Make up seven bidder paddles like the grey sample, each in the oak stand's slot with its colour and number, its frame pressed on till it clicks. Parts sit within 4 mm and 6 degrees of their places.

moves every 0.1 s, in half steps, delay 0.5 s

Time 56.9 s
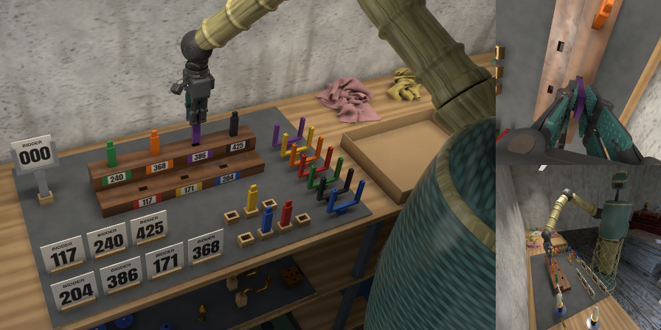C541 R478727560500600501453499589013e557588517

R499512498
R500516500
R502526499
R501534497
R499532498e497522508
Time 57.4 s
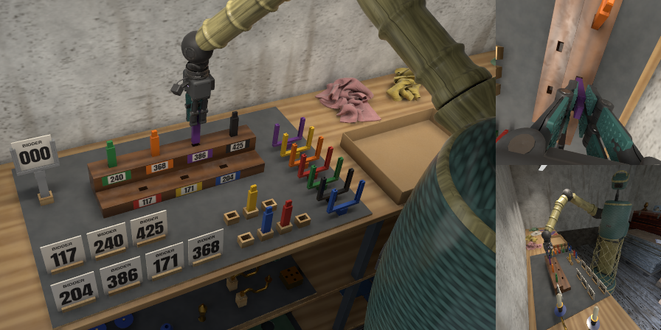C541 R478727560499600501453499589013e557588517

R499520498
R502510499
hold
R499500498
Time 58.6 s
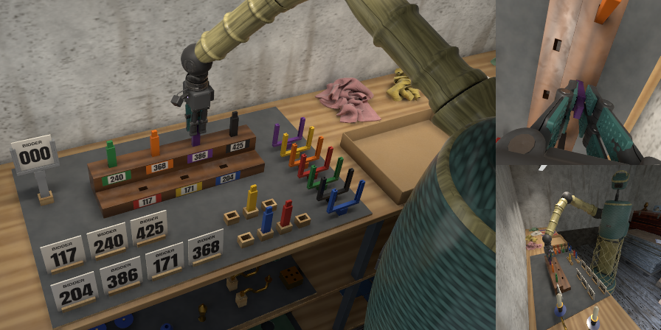C541 R478736560500600501454499589018e554595519

R507434492
R518422481
R534438460e534432484
R552468441e534438484
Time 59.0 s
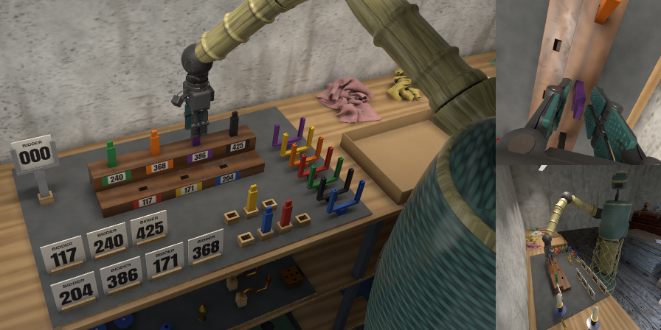C541 R478736560499600501454499589032e555595519

R565498430e524446480
R568518424e513454476
R569528421e504464476
R571530421e499470474
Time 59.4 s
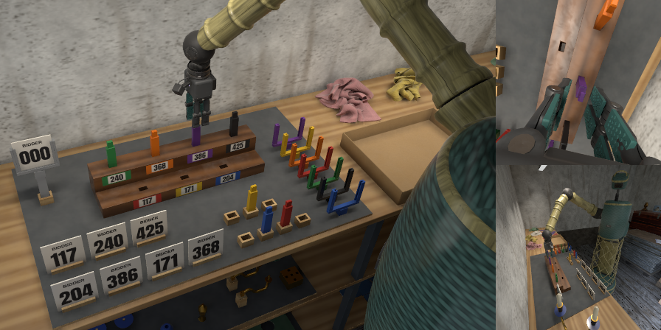C541 R480724558499600501454498589032e559584516

R569530421e494474472
R572532422e486478471
R568532424e481482469
R567534425e474488468
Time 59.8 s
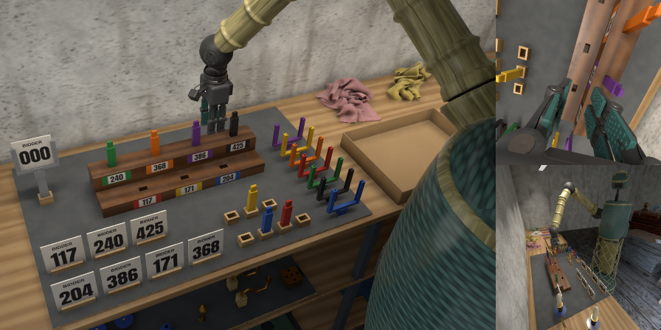C541 R493722544499600502453498588032e564572512

R559538433e466500470
R548540447e462510476
R530538469e468520488
R512532488e478522499
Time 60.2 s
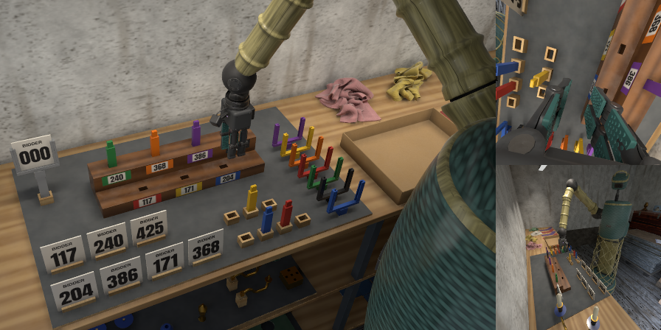C541 R508729527499600502453498589032e562565505

R503518496e491514504
Re497506504
hold
hold
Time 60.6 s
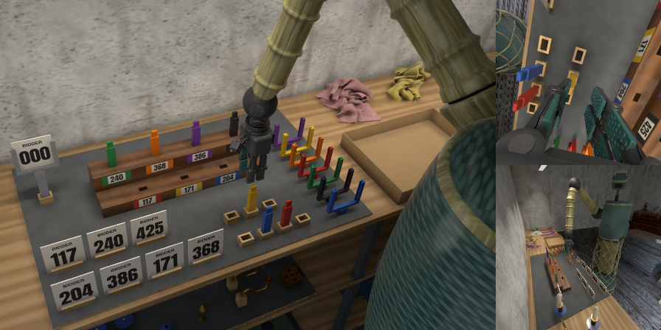C541 R521737512499600501453498588032e555565498

R497520499
R498540501
R500548500
R500542500
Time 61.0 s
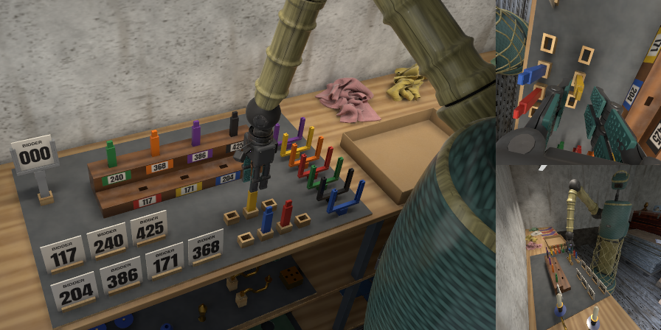C541 R523742511499600501453499589032e552568498

R501528497
R499514498
hold
hold
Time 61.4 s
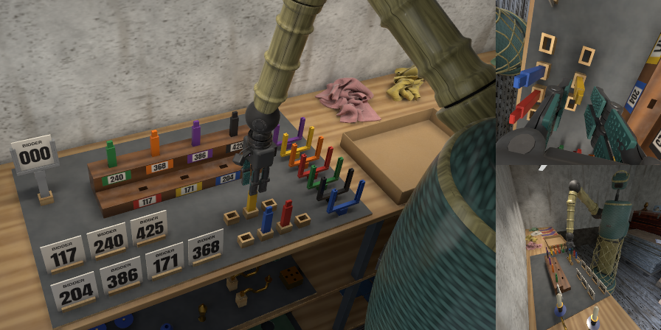C541 R522746511499600501453499588032e549571499

R500500500500502500468
hold
hold
hold
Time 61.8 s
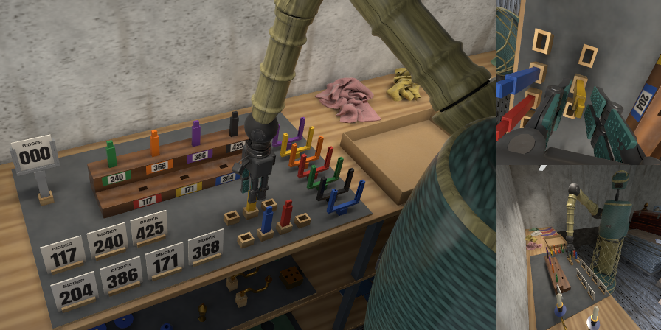C541 R522752511499600501454499589032e545577500

R500496500
R500482500
R500464500
R499436498e539448493
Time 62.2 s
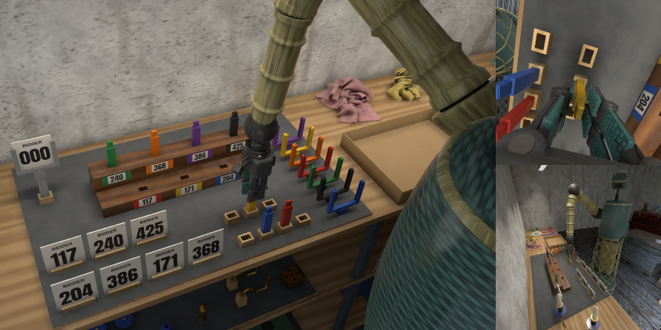C541 R522753511499600501454499589013e545577500

R496418500e552434489
R482424508e548446495
R463444520e536470505
R436472532e517500517
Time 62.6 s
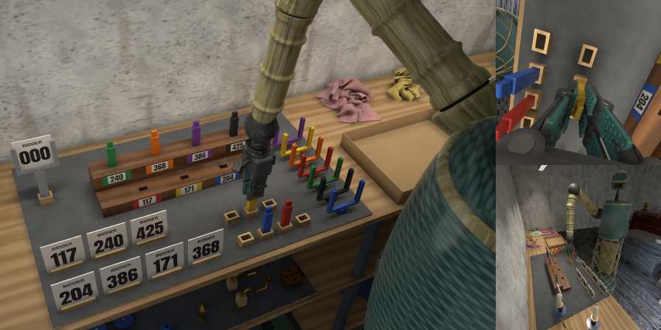C541 R522751511499600501454499589013e546576499

R416492541e499526522
R409502547500498500500e487538524
R408504545e481542522
R410504544e478546519
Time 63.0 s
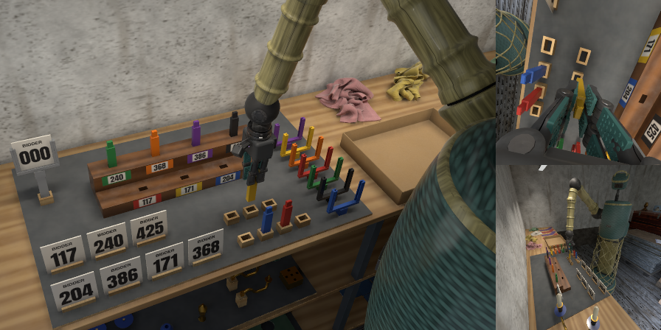C541 R521736511499600501454498589013e555564498

R410506544e475548518
R408508545e473552517
R413514545e469558514
R427520538e472556511
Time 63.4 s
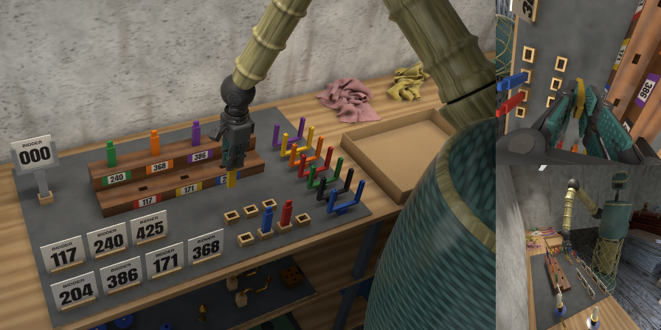C541 R504732520500600501454499589013e556568502

R443524529e475550507
R467526515e480538505
R488524503
R499514498
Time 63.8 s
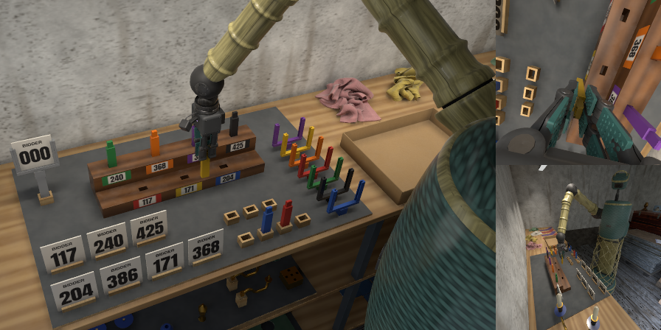C541 R484734530500600501454499589013e551579506

hold
hold
R501502497
R501508497
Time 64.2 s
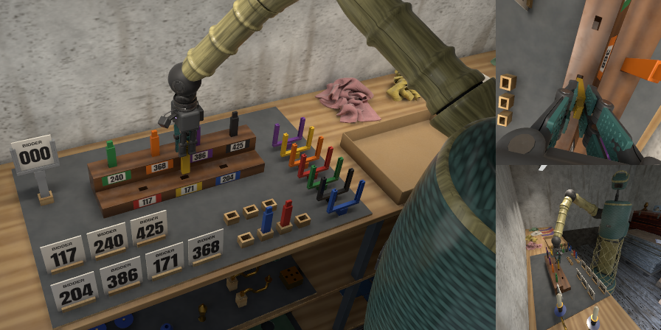C541 R472738537500600501454499589013e545590508

R500512500
R500516500
R500526500
R499534498
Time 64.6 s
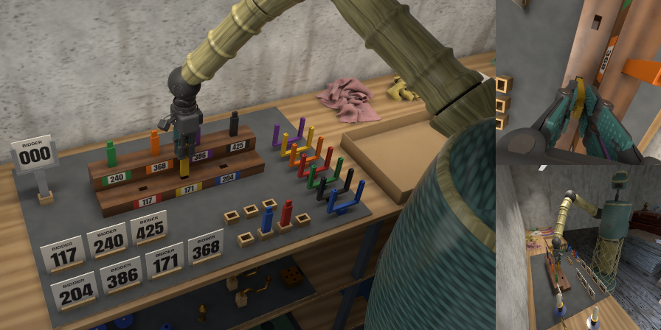C541 R472741537499600501454499589013e545591508

R499530498
R500520500
R500508500
R502502499
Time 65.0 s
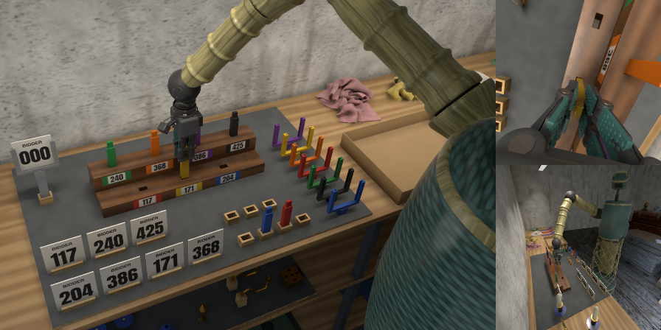C541 R472743537499600501454499589013e544593509

hold
hold
R499500498500500500519
hold
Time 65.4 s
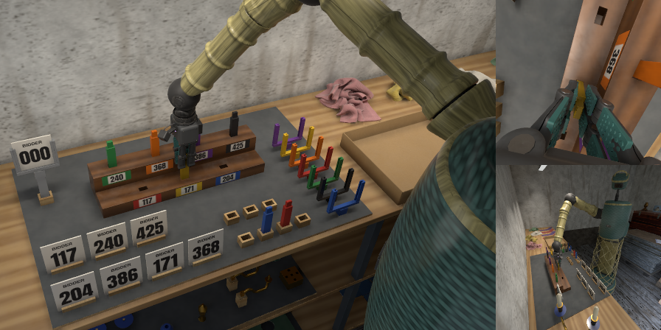C541 R472750537500600501454499589013e542598509

hold
hold
R500496500
R500480500e511488506
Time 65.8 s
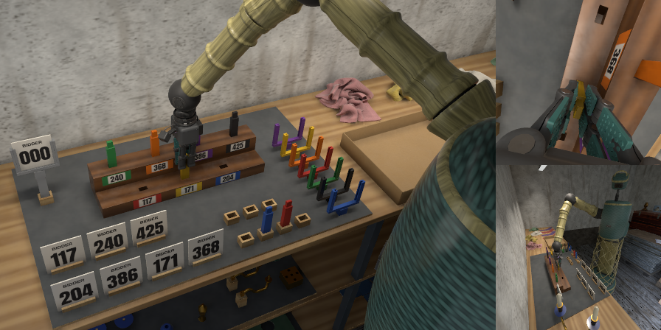C541 R472750537499600501454499589013e541598509

R502462499
R508436494
R517418485
R538424469
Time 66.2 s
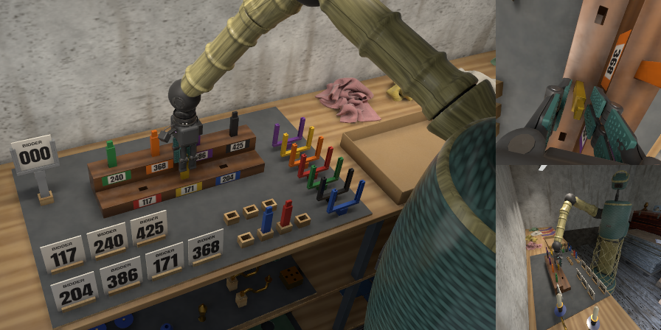C541 R472750537499600501454499589032e541598509

R559448452e536426483
R575474443e531438481
R582494440e520448477
R584504439e512456474
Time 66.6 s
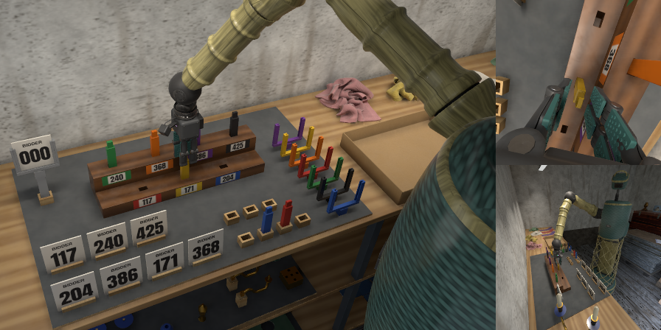C541 R473742536499600501454499589032e544592509

R582508435e507460472
R584508434e504464470
R585508436e498468468
R584508439e495472465
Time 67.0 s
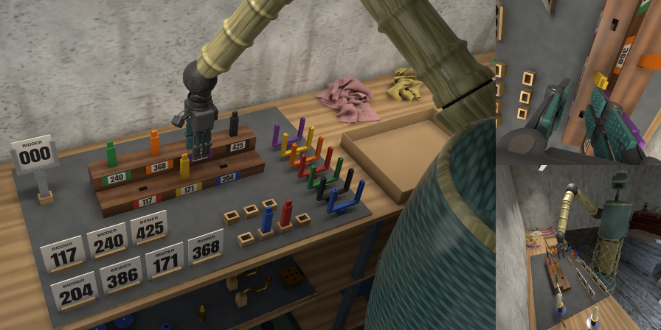C541 R484730527498600501453498588032e552575504

R583508437e491476462
R583510437e483482459
R580514439e477488460
R569520448e471500465
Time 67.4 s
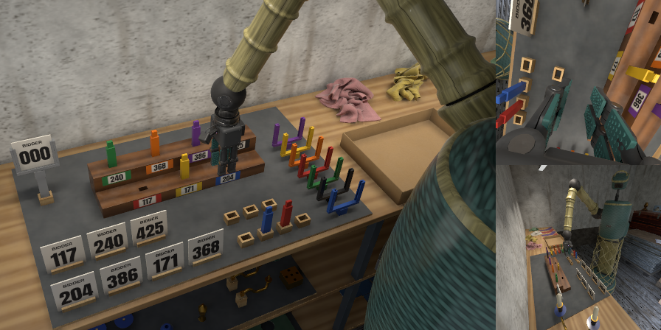C541 R502732513498600501453498588032e553566498

R555526457e468512473
R531528477e470520488
R511526490e477524498
R502516499e487516501
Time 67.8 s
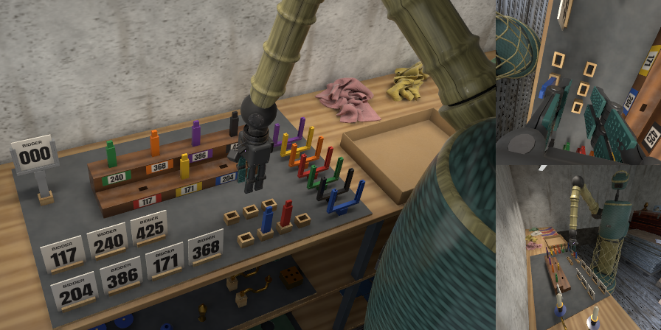C541 R521734500499600501453498588032e551560489

Re496506500
hold
R499500498
hold
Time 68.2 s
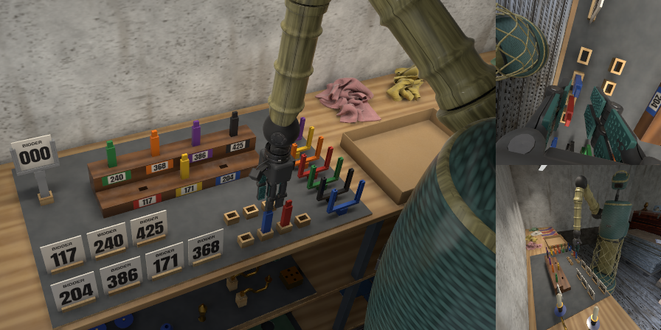C541 R533739491499600501453498588032e544562483

hold
hold
R500518500
R500538500
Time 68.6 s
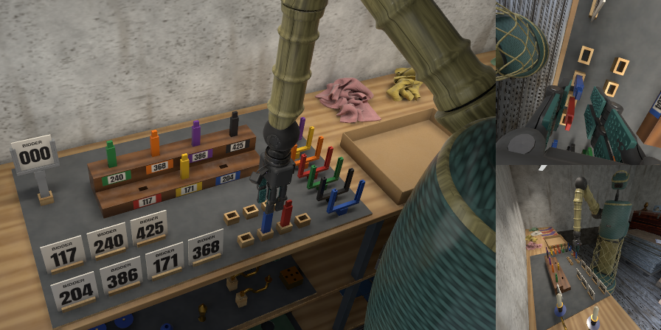C541 R533741491499600501453499588032e542564483

R500548500502502499500
R500544500
R499530498500500500500
R501514497
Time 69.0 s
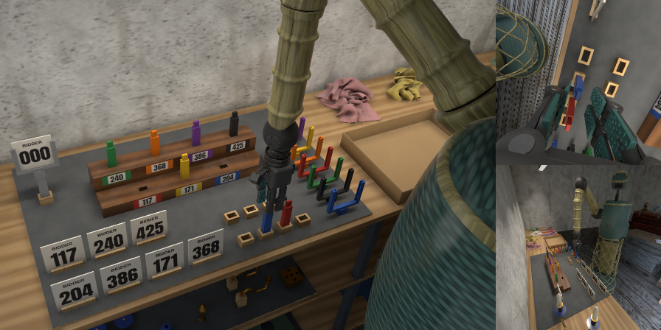C541 R533742491499600501453499588032e542564483

R502504499
hold
R500500500500500500468
hold
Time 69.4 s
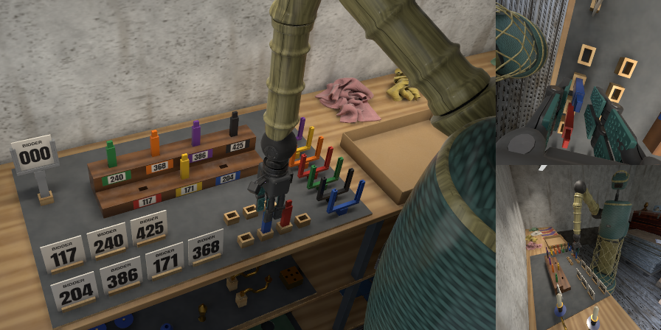C541 R533751491500600502454499589032e537573485

hold
hold
R499496498
R499482498
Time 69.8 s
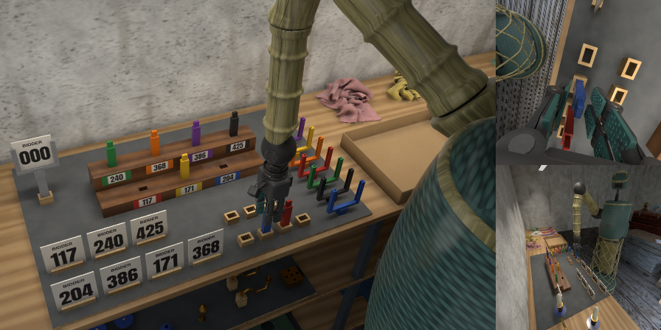C541 R533753491499600501454499589032e536575486

R500464500
R500436500
R497418504
R491424518
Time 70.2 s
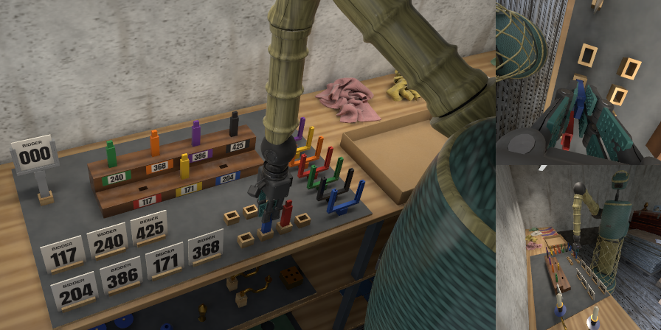C541 R533753491499600501454499589013e536575486

R478444539
R464470565
R456492585e523508540
R452502591e518520549
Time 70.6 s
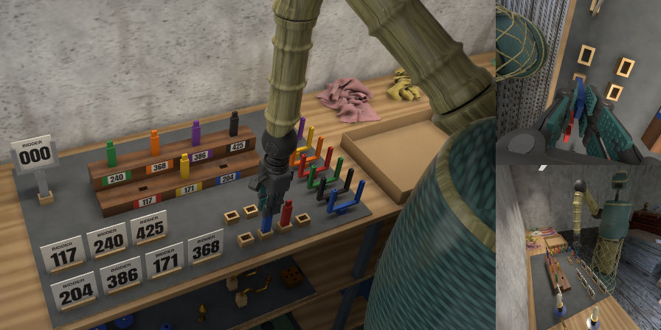C541 R533745491499600501454499589013e540567484

R452504591
R453504588
R453504588
R451504589
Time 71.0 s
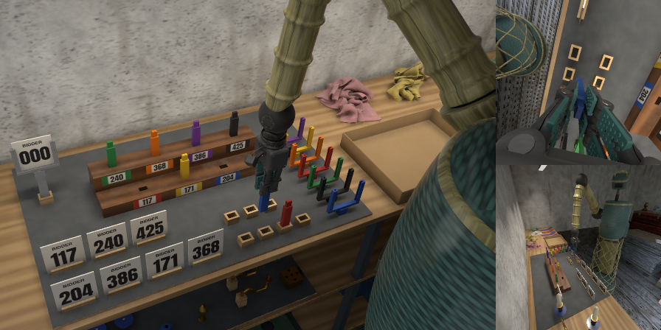C541 R528732499500600501454499589013e549557483

R452504591
R454508590e508542545
R454510586501498502500
R459518574
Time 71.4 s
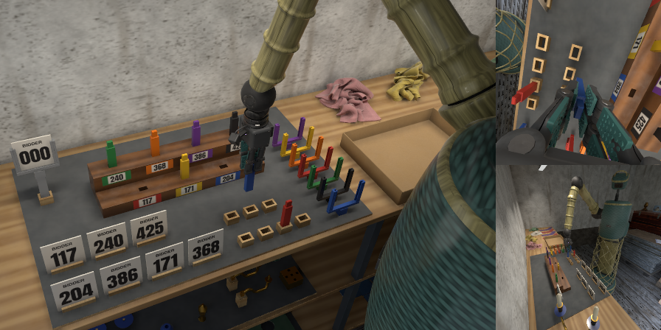C541 R518733519500600501454499589013e552563494

R469524556
R483526530
R493522508
R499512498
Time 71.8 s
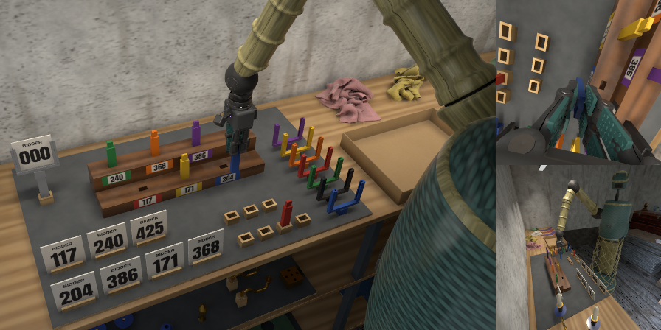C541 R507734539500600501454499589013e554571503

hold
hold
R499500498
hold
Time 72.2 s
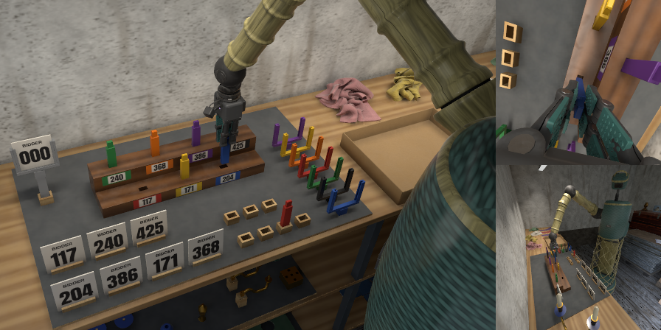C541 R501739552500600500453500588013e553581509

hold
R499502498
R499506498
R500510500
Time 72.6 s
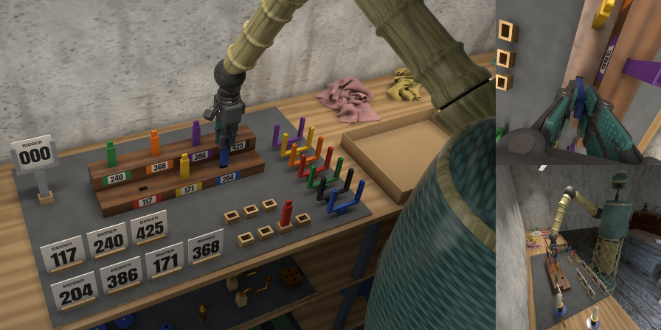C541 R501741552499600501453499588013e552582510

R500516500
R502526499
R501534497
R499532498
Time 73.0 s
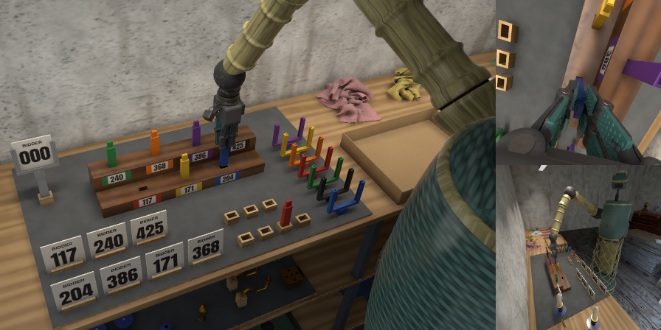C541 R501741552499600501453499588013e552583510

R499520498
R500510500
hold
hold
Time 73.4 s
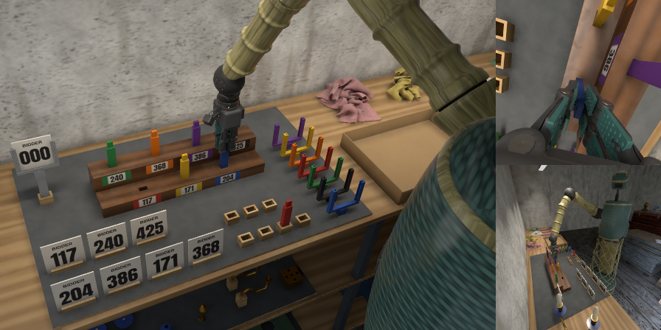C541 R501746552499600501453499588013e550586510

R499500498500500500519
hold
hold
hold
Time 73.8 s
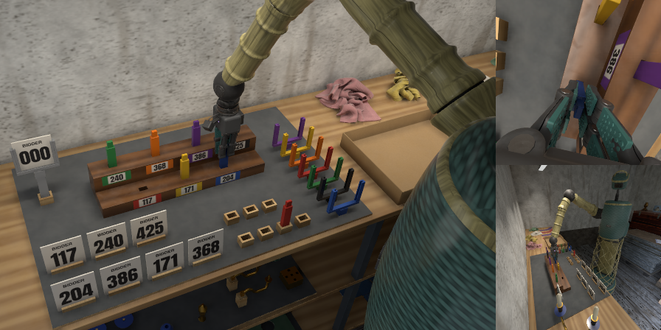C541 R501750552499600501453499588013e549589511

R502496499
R500480500
R501458497
R508430489e524442485
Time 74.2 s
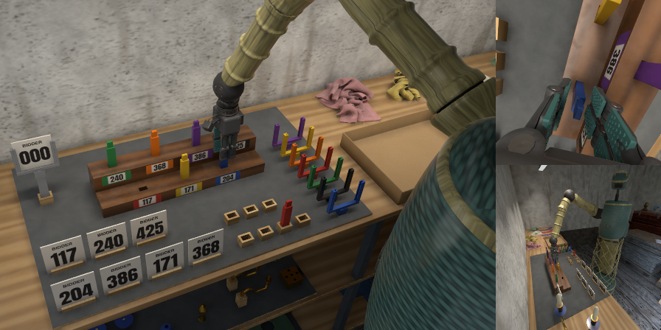C541 R500750552499600501453499588032e549590511

R520416477e534424478
R537428456e532422470
R553454433e523430465
R565480421e517444466
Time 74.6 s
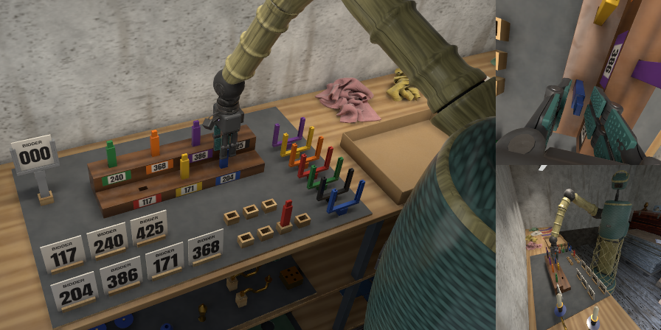C541 R500747552499600501453499588032e549588511

R570498419e510456469
R573508415e504466471
R573508415e501472473
R573510415e496476473
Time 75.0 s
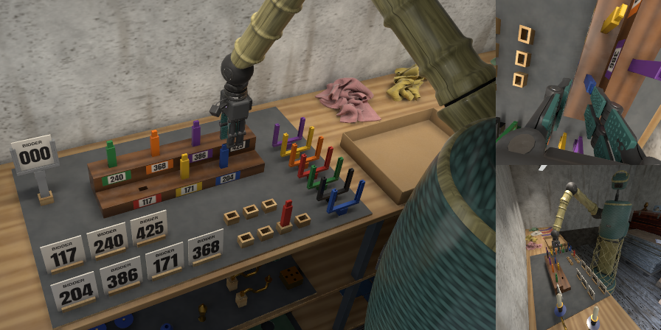C541 R507732545499600501453498588032e555574506

R570510414e494480474
R570512414e491486476
R570514419e485494478
R561520427e479504483
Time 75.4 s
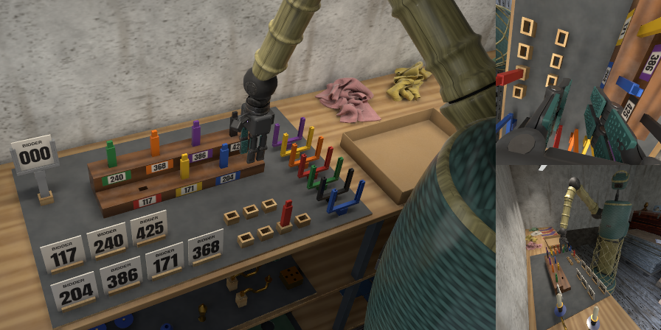C541 R522732527499600501453498588032e558563499

R550526441e474516492
R530530464e476524500
R509528487e479526507
R503518496e488518508
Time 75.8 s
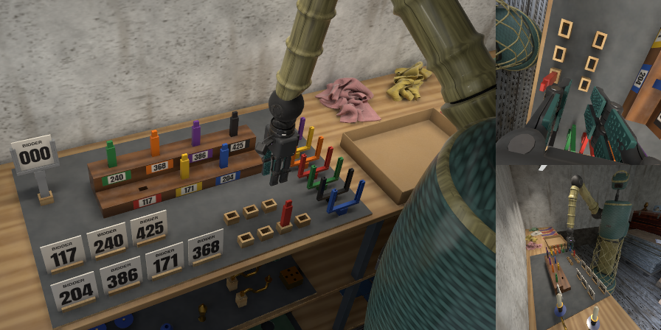C541 R538734508499600501453498588032e556559493

Re497506504
R500500500e503500501
Re501500502
hold
